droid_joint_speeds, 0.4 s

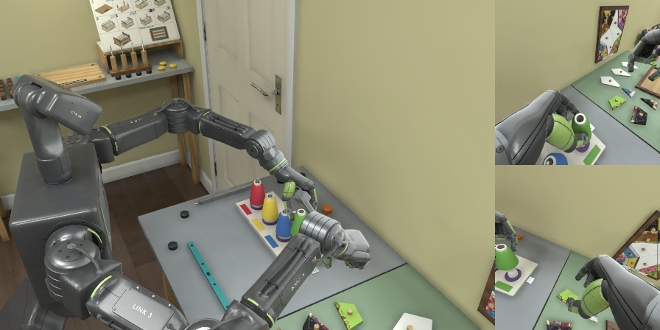R joints 83 52 -68 86 82 -65 31, 595 -237 194, -4 31 -95, 99 13 1, 23, tips 15 20 124, 15 73 125, 7 43 74, -10 40 66, -22 39 59. L joints 91 27 -92 82 86 -41 53, 590 -20 155, -14 -52 -84, -97 26 1, 20, tips 15 -22 124, 15 -70 125, 6 -45 63, -10 -43 56, -22 -42 51. Torso joints 360. Base. Camera 196 -945 978, 22 81 -55, 96 -28 -3

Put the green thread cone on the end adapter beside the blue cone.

[0.00, 0.00, 0.00, 0.00, 0.00, 0.00, 0.00, 0.75, 0.000, 0.000, 0.000, 0.000, 0.000, 0.000, 0.000, 0.000, 0.000, 0.000, 0.000, 0.000, 0.000, 0.000, 0.000, -0.20, -0.02, -0.05, -0.03, -0.18, 0.16, 0.04, 0.95, 0.000, 0.000, 0.000, 0.000, 0.000, 0.000, 0.000, 0.000, 0.000, 0.000, 0.000, 0.000, 0.000, 0.000, 0.000, 0.000, 0.000, 0.000, 0.000]
